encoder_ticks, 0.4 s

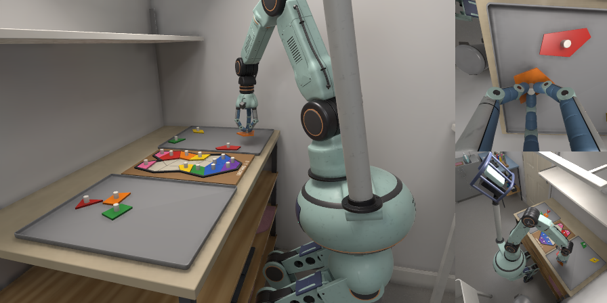R joints 47 12 115 12 46 -27, 276 -307 73, 1 -1 -100, 88 -47 1, 8, tips 0 -12 146, 11 6 146, -10 6 146. Torso joints 154. Base. Camera -13 917 404, 28 -90 -33, -96 -28 -4
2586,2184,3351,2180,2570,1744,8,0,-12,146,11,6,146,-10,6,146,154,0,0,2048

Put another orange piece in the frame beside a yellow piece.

2472,2147,3373,2163,2571,1522,0,0,-1,141,-3,-1,138,5,-3,137,154,0,0,2048
